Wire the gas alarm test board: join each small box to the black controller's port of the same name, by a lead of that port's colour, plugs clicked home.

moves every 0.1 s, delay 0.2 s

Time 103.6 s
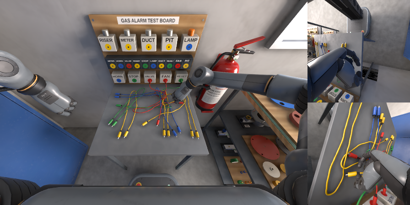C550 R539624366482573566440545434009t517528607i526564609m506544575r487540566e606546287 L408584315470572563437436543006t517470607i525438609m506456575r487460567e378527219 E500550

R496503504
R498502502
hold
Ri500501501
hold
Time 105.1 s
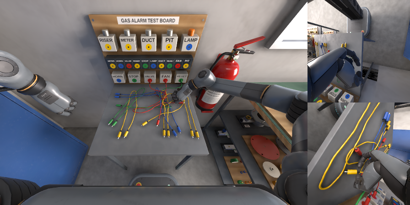C550 R537625368456560566448543426009t517528607i526565609m506544575r487540566e608556284 L408584315470572563437436544006t517470607i525438609m506456575r487460567e378527219 E500550

Ri500501500
hold
hold
R499501501500499501500
R499501503t500502500i500497500
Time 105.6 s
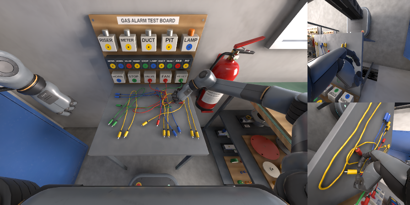C550 R537625368456560567448543426010t517528607i526565609m506544575r487540566e608557284 L408584315470572563437436543006t517470607i525438609m506456575r487460567e378527219 E500550

R499501502500499501500t500505500i499495500
R499500501
Rt500503500i499495499
Ri499494499
Rt500501500
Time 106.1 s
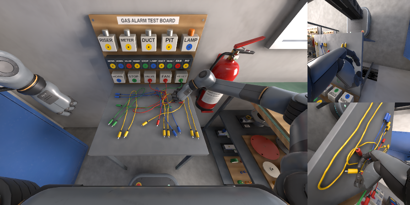C550 R536625369454560566448542425003t517532607i525560609m506544575r487540566e607558284 L408584315470572563437436544006t517470607i525438609m506456575r487460567e378527219 E500550

Rt500502500i500495500
Rt500503500i500495500
Rt500504500
Rt500505500i500501500
Rt501505498i500496498m500500499r500500499
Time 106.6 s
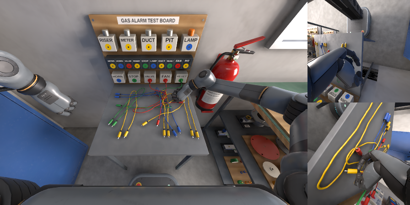C550 R536625369454559566448542426000t517534608i524553609m506544575r487540566e607557284 L408584315470572563437436543006t517470607i525438609m506456575r487460567e378527219 E500550

Rt502509495i499490494m500500497r500500497
Rt503513492i499485491
Rm500500497r500500497
R501499499t503513493m500500497r500500497
R503494497i499487492m500500497r500500497
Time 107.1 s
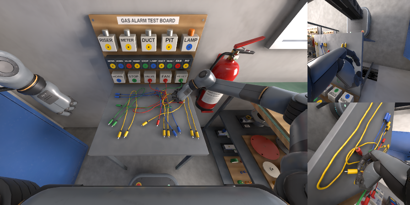C550 R536625369454559566448542426000t516537607i524552608m506544572r487540564e607557284 L408584315470572563437436543006t517470607i525438609m506456575r487460567e378527219 E500550

R506489495t503513493m500500497r500500497
Ri499487491m500500497r500500497
R501497499t504514493i499487491m500500497
Rm500500497r500501498
R500500500m500500497
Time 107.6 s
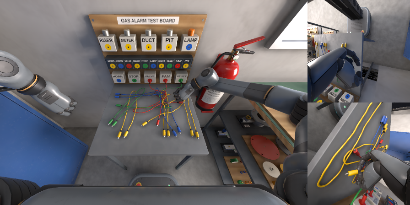C550 R538622367454559566448542426000t515538606i524551608m506544567r487540559e609556283 L408584315470572563437436543006t517470607i525438609m506456575r487460567e378527219 E500550

R500499498501499499500
R498491487503496498500m500501498r500501499
R495482477506492496500
R488474475509486494500
R481467479512482492500r500501499
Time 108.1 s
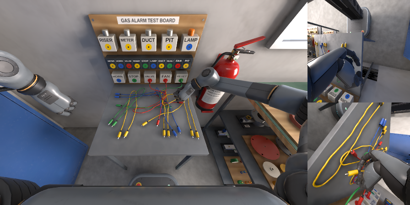C550 R537618362452558566454548425000t515538606i524551608m506545563r487542557e612552279 L408584315470572563437436544006t517470607i525438609m506456575r487460567e378527219 E500550

R474464488513480489500
R470463496514480487500
R468465505515480487500
R468467513515481487500e475480524
R470471521513484488500
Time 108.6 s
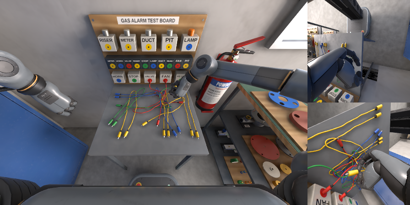C550 R522599357440553560494572431000t515538606i524551608m506545563r486543556e608541284 L408584315470572563437436543006t517470607i525438609m506456575r487460567e378527219 E500550

R474477526511488489500
R480484529508492492500
R486490530505496496500
R493496526
R497499521501500500500
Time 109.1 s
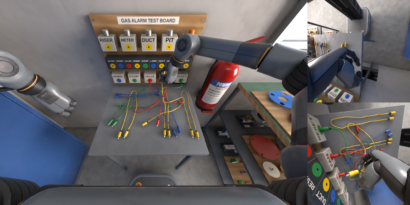C550 R509588371437553556521582446000t514539606i524551608m506545563r486543556e593536296 L408584315470572563437436543006t517470607i525438609m506456575r487460567e378527219 E500550

R499500512
hold
hold
hold
hold
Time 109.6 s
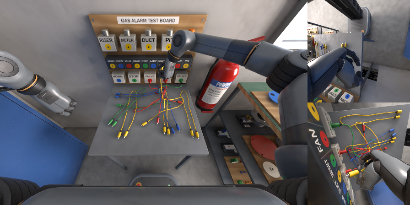C550 R508588377437553557521582447000t514539606i524551608m506545563r486543556e589537298 L408584315470572563437436543006t517470607i525438609m506456575r487460567e378527219 E500550

R501501506501503500500
R502502511502505501500
R501501511502504501500
R500500508501501500500
R501499505
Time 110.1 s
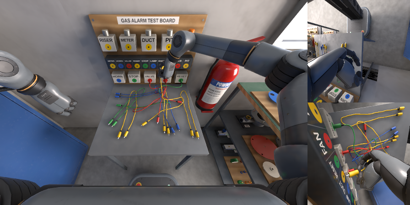C550 R509588380439551561518584448000t514539606i524551608m506545563r486543556e588537299 L408584315470572563437436544006t517470607i525438609m506456575r487460567e378527219 E500550

R501499503501499499500
R502498501502498498500
R503497501502496497500
R504496501503495496500
R503496500503495496500
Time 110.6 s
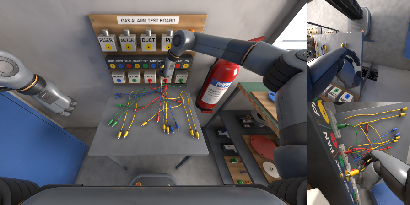C550 R510587382439551560522584451000t514539606i524551608m506545563r486543556e587537299 L408584315470572563437436543006t517470607i525438609m506456575r487460567e378527219 E500550

R503496500503495495500
R502496500503495495500
R500497500502496497500
Rt504510497i499490494
hold
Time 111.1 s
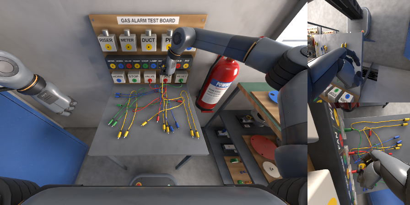C550 R511585382437553557533585458000t515544603i524546605m506545563r486543556e587535299 L408584315470572563437436543006t517470607i525438609m506456575r487460567e378527219 E500550

Ri499490493
Rt506510496i499489492
Rt506510495
hold
hold
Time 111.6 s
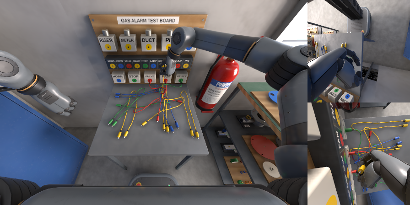C550 R511585382437553557533585458000t513546604i524545606m506545563r486543556e587535299 L408584315470572563437436544006t517470607i525438609m506456575r487460567e378527219 E500550

R500500497
R500500493
R500499492
R501499493
hold
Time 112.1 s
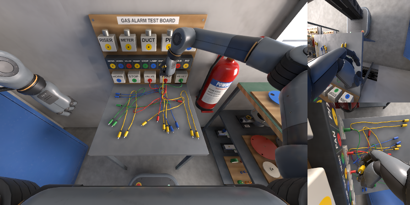C550 R511585380437553557533585458000t513546604i524544606m506545563r486543556e588534298 L408584315470572563437436544006t517470607i525438609m506456575r487460567e378527219 E500550

R500500499
hold
hold
hold
hold
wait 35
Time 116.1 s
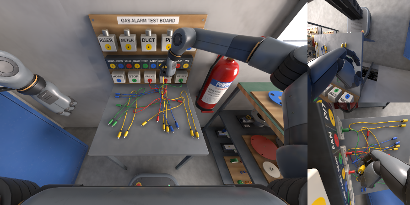C550 R511585379437553557533585458000t513547604i524544606m506545563r486543556e589534298 L408584315470572563437436544006t517470607i525438609m506456575r487460567e378527219 E500550

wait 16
R501500494497504500500
R502500488495509500500
R502500486494511499500
R502500485493511499500
R502500485492511499500
R502501485492512499500
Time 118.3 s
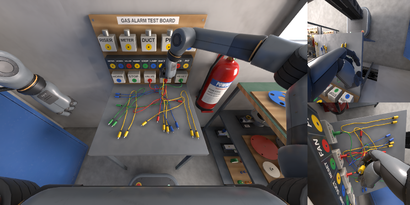C550 R512586373446558561526580446000t513547604i524544606m506545563r486543556e590532297 L408584315470572563437436543006t517470607i525438609m506456575r487460567e378527219 E500550

R502501484491512500500
R502501483491512500500
R502502483491513499500
R503503485491514499500
R505506486491514499500
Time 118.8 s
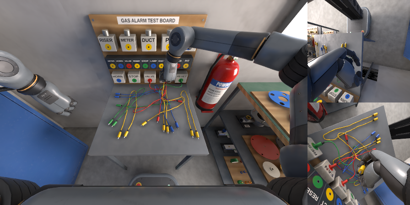C550 R513587364462569562512570429000t513547604i524544606m506545563r486543556e590530296 L408584315470572563437436544006t517470607i525438609m506456575r487460567e378527219 E500550

R507509488491514499500
R508512489490514500500
R509513489490515500500t504495504i501506503m500499503r500500502
R509513490490515499500m500499506r500499505
R509513490490515499500t504496503m500499508r500498507
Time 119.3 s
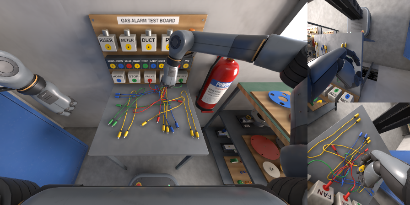C550 R518593357479580557491556418000t513546605i524545607m506545564r486543557e591531296 L408584315470572563437436544006t517470607i525438609m506456575r487460567e378527219 E500550

R509514490491515499500m500500507r500498506
R510514489490515500500m500500505r500499505
R510513489490515500500i500501500m500500503
R509513490490515499500t504500500i500499499
R509514490490515499500t504501499m500500499r500500499e503504499
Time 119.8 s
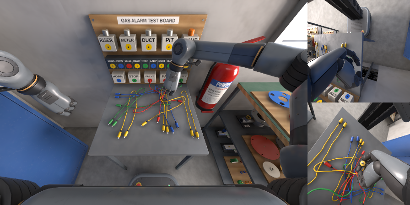C550 R524600351495589544466540415000t514543607i524549609m506544573r487540565e593534295 L408584315470572563437436544006t517470607i525438609m506456575r487460567e378527219 E500550

R509514490490515500500t503500500i500499499m500500497r500500497e504503498
R510514490490515500500t504506496i499490493
R511514490490515499500t505512493i499485489m500500497r500500497
R510513490491515499500t506513492i499485488m500500497r500500497
R509514490491514499500t506512493i499487490m500500497
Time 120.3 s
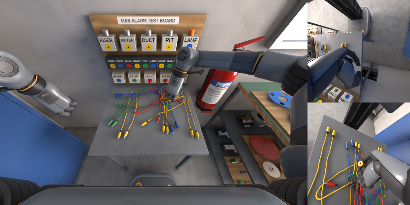C550 R529608345506596526443525422000t514544606i524546607m506544570r487540563e595537294 L408584315470572563437436544006t517470607i525438609m506456575r487460567e378527219 E500550

R508515491490514500500t506511494i499489491m500500497r500500497
R508515493491515500500m500500497
R508515494491514499500m500500497r500501497
R508515493491513499500
R507515493492513500500m500501498
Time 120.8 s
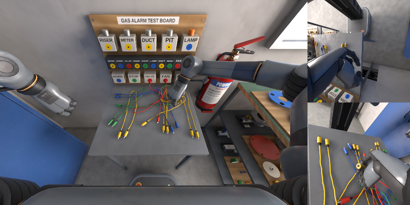C550 R534617340512599506423513438000t513546604i524544606m506544566r487541559e598542293 L408584315470572563437436544006t517470607i525438609m506456575r487460567e378527219 E500550

R507514494492513500500r500501499
R506514495492513499500r500501499
R505514496492512499500r500501499
R505514496492511500500
R504514497493511500500
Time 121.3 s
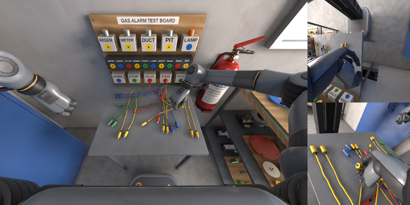C550 R538625336512598487410505457000t513547604i524543606m506545564r486542556e600547292 L408584315470572563437436543006t517470607i525438609m506456575r487460567e378527219 E500550

R502514498494511500500
R501513499494509500500i499491493
R500507500496505500500t504501499i500500497m500500502r500500502
R500502500t504484504i502519503m500499507r500499505
R500500500t502475503i502527504m500500508r500500507
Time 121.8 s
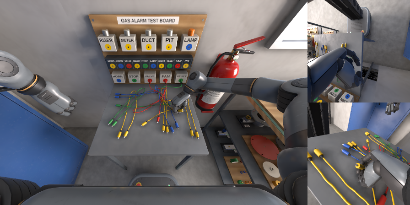C550 R539631334509596474404501473000t513547604i524544606m506545564r486542556e600551292 L408584315470572563437436544006t517470607i525438609m506456575r487460567e378527219 E500550

Rt502474504i502528503m500500507r500499505
Rt502481502i502519501m500500507r500499505
Rt502486501i501509499m500500504r500499504
Rt502489500i500503500m500500502r500499503
Rt501492499
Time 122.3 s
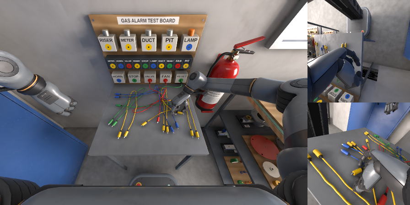C550 R539631335509596474404501473025t517519608i527576609m506544575r487541565e600551292 L408584315470572563437436543006t517470607i525438609m506456575r487460567e378527219 E500550

hold
hold
R498500500500493500500t500501499i500497500
R495499500500486500500t499509499i499491499
R493498501500484500500t499513499i499488499
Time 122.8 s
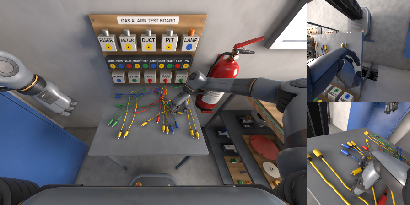C550 R538631335510596475405501468030t518513608i527576609m506544575r487540566e599551293 L408584315470572563437436543006t517470607i525438609m506456575r487460567e378527219 E500550

R492497501500483500500i499489500
R493497501500483500500t500509500i500495500
R494497500500484500500t500506500i500497500
R494497500500484500500t500500501
R494498501500484500500t500497499i499494498m500500498r500500499
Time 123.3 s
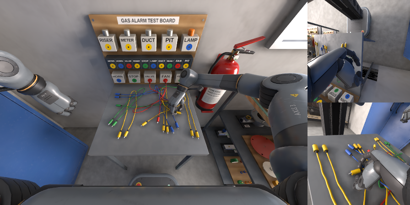C550 R535630335517596479420501441009t517528608i525564609m506544575r487540566e590552299 L408584315470572563437436543006t517470607i525438609m506456575r487460567e378527219 E500550

R497504500500490500500t501503497i499488495m500500497r500500497
R501510499t500503500i500501501m500499500r500500501
R502511499t500504499i500499500m500499500r500500501
R501509499t501508498i500496499m500500497r500501498
Rt500505499m500500497r500500497
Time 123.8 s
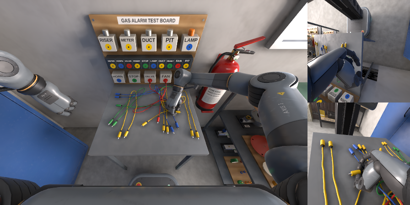C550 R534632336520596482429501429005t518530606i525560608m506543574r487540566e586554301 L408584315470572563437436543006t517470607i525438609m506456575r487460567e378527219 E500550

R501508499t500503501i500496499m500500497r500500497
Rt500502501i500498500m500500497r500500497
Rt499501501m500500497
Rt499500502i500499501m500500497r500501498
Rm500500499
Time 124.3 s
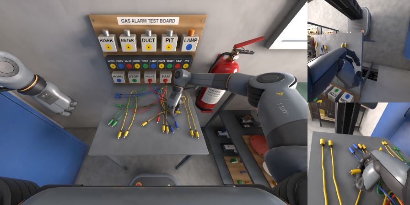C550 R534632336520596483429502429003t518531605i525558608m506544569r487541561e586554301 L408584315470572563437436543006t517470607i525438609m506456575r487460567e378527219 E500550

R500507499t499499502i500500501m500500501r500500501
R495507500m500500502r500500502
R490506500m500500503r500500503
R492507500m500500503
R496508500r500500502
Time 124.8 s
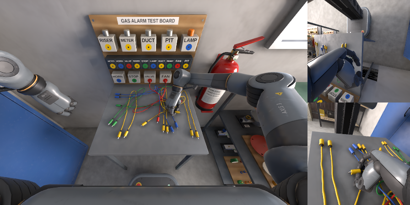C550 R532632336520596482429502429003t519531606i525558608m506544570r487541562e584554302 L408584315470572563437436543006t517470607i525438609m506456575r487460567e377527219 E500550

Rm500500502
Rr500500502
hold
Rm500500501
Rr500500501
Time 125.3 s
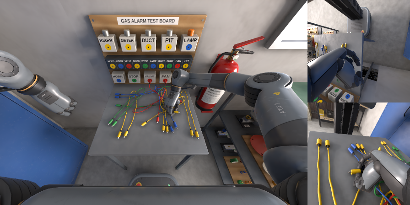C550 R531632336520596482429502429003t519531606i525558608m506544573r487541564e584554302 L408584315470572563437436543006t517470607i525438609m506456575r487460567e378527220 E500550

R496507500
R492506500
R492506500
R496508500
hold
